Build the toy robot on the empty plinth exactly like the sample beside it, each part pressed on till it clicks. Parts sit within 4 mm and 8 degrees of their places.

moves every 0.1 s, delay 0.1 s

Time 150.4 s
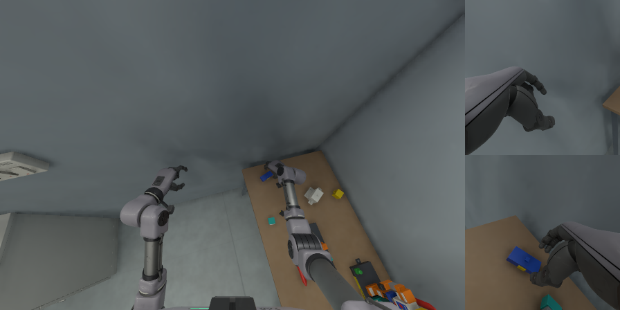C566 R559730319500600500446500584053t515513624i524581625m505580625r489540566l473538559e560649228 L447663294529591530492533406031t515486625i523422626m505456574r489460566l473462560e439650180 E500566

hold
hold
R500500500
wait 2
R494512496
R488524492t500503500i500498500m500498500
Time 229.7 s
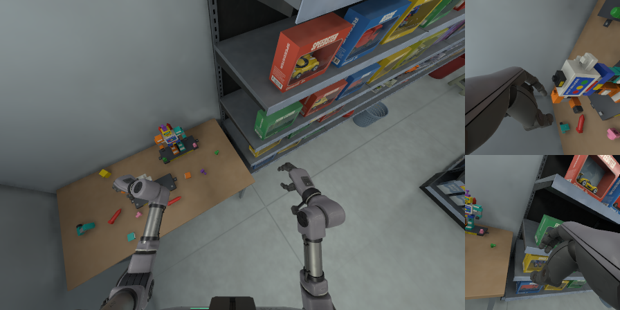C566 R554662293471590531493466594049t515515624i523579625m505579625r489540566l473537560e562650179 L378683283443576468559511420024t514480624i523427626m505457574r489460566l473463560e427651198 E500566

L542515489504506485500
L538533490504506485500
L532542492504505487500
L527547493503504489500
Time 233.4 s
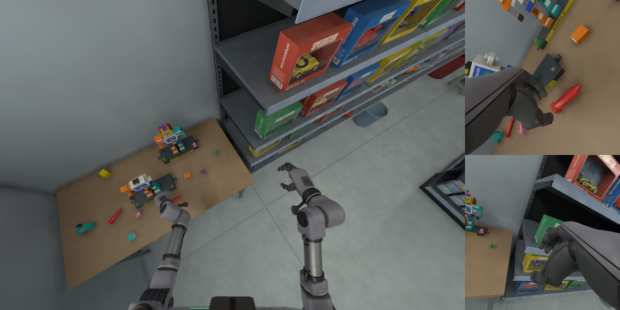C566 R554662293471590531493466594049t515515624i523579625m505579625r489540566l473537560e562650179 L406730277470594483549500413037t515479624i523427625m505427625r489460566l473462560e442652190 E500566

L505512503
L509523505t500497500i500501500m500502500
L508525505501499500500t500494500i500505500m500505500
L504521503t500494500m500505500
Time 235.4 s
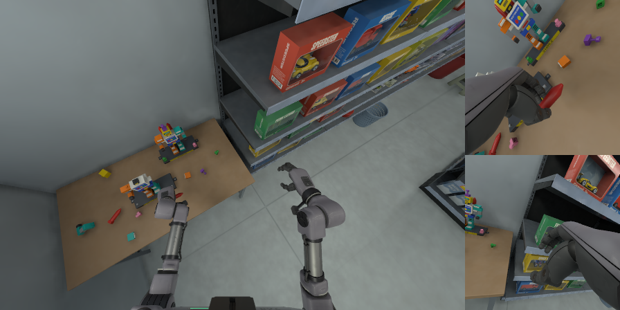C566 R554662293471590531493466594049t515515624i523579625m505579625r489540566l473537560e562650179 L421717282494599488530491405017t515469624i522437625m505437625r488459559l473463554e442652186 E500566

L530457511501516478500t501486496r500499498l500499498
L529459511501516478500
L529460511500516478500r500499499l500499499
L529460511500515478500
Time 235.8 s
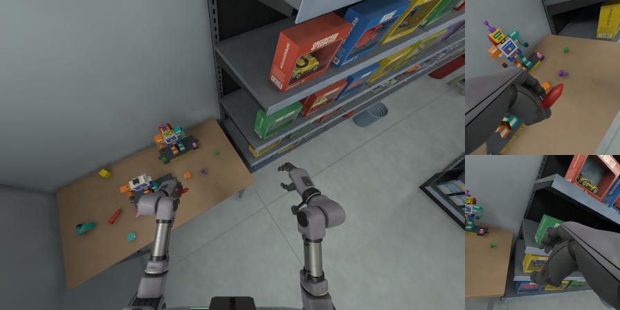C566 R554662293471590531493466594049t515515624i523579625m505579625r489540566l473537560e562650179 L434702286519598489507487401016t515469624i522437625m505438625r488458557l473462552e435651187 E500566

L529460512500515478500
L529459512501515477500l500499499
L528460512501515478500
L529460512500515478500
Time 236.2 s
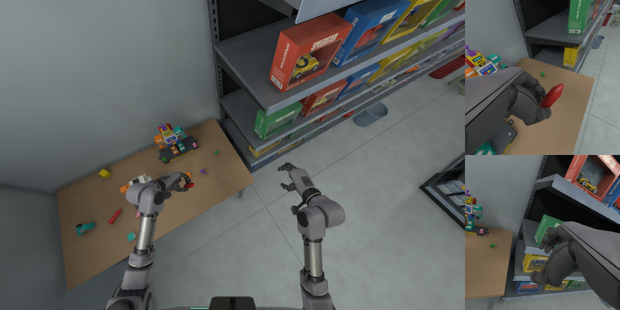C566 R554662293471590531493465594049t515515624i523579625m505579625r489540566l473537560e562650178 L447685290544588483481490402016t515469624i522437625m505438625r488458556l472461552e423650194 E500566

L530461513500515478500
L527465512500514480500
L516477508500509486500
L505491505
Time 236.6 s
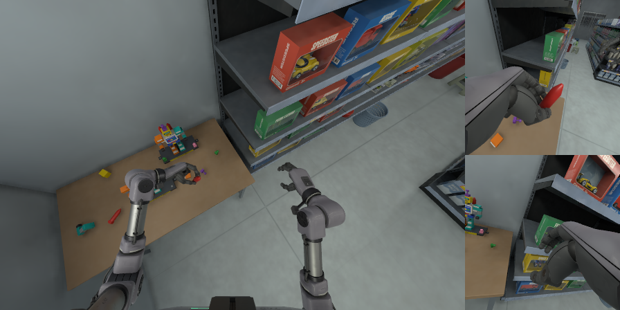C566 R554662293471590531493465594049t515515624i523579625m505579625r489540566l473537560e562650178 L461666294564571470456502410016t515469624i522437625m505438625r488458556l472460551e416649208 E500566

hold
Lt501490497i500505499m500505498r500499499l500499500
hold
hold
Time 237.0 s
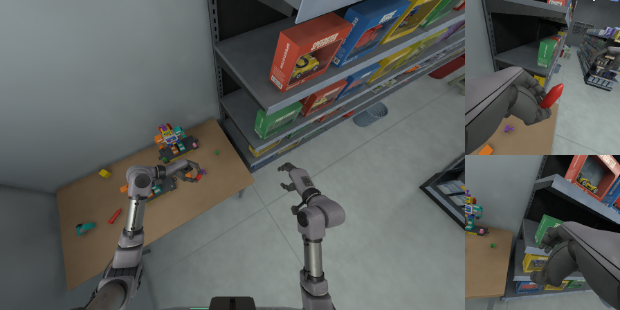C566 R554662293471590531493466594049t515515624i523579625m505579625r489540566l473537560e562650179 L462666295566569470456503410017t515469624i522437625m505437625r488457556l472460551e416648208 E500566

hold
L500501501
hold
hold
hold
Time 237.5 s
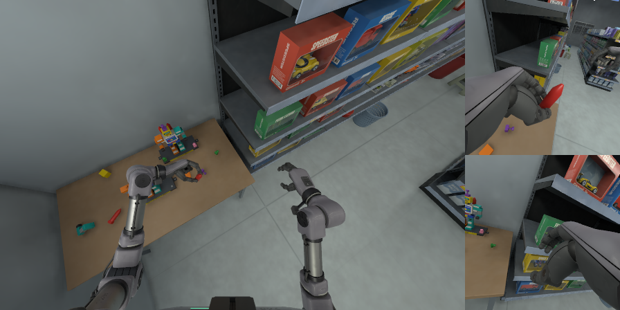C566 R554662293471590531493466594049t515515624i523579625m505579625r489540566l473537560e562650179 L462666295566569470456502410017t515469624i522437625m505438625r488457555l472459551e416648208 E500566

B500502499
B499509497
B498518494
B497529490
B496538487
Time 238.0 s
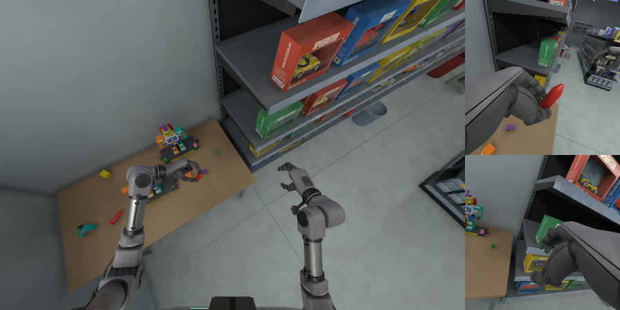C566 R554662293471590531493466594049t515515624i523579625m505579625r489540566l473537560e564650179 L462666295566569470456502410017t515469624i522437625m505438625r488457555l472459551e418648208 E500566

B496546485
B495553482
B494560480
B494565478
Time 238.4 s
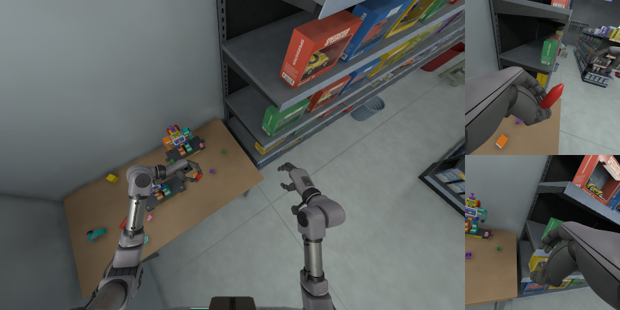C566 R554662293471590531493465594049t515515624i523579625m505579625r489540566l473537560e562650178 L462666295566569470456502410017t515469624i522437625m505438625r488457555l472459551e416648208 E500566

B494568477
B494571475
B493572476
B493571476
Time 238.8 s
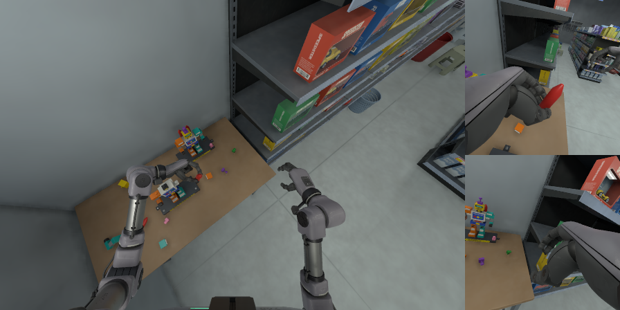C566 R554662293471590531493466594049t515515624i523579625m505579625r489540566l473537560e562650178 L462666295566569469456502410017t515469624i522437625m505438625r488457555l472459551e416648208 E500566

L500500500 B494569477
B494567477
B494561479
B495555481
